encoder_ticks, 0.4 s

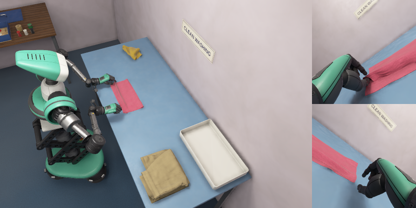R joints 70 63 -101 144 -19 -84 99, 435 -145 856, 54 -2 -84, 84 -4 54, 13, tips 15 27 124, 15 66 125, 7 44 74, -10 40 66, -21 39 60. L joints 55 66 -89 127 -39 -67 108, 510 188 830, 71 0 -71, -71 0 -71, 2, tips 15 -34 125, 16 -58 126, 6 -43 74, -10 -40 66, -21 -39 60. Torso joints 207. Base. Camera 190 -1274 2320, 28 57 -77, 91 -42 2
2844,2769,899,3683,1829,1089,3175,13,15,27,124,15,66,125,7,44,74,-10,40,66,-21,39,60,2674,2797,1038,3493,1599,1288,3273,2,15,-34,125,16,-58,126,6,-43,74,-10,-40,66,-21,-39,60,207,0,0,2048

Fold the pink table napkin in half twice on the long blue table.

2844,2769,899,3683,1829,1089,3175,13,15,27,124,15,66,125,7,44,74,-10,41,66,-21,39,60,2671,2798,1037,3494,1595,1287,3274,0,15,-37,124,16,-55,125,6,-43,75,-10,-40,66,-20,-39,60,207,0,0,2048
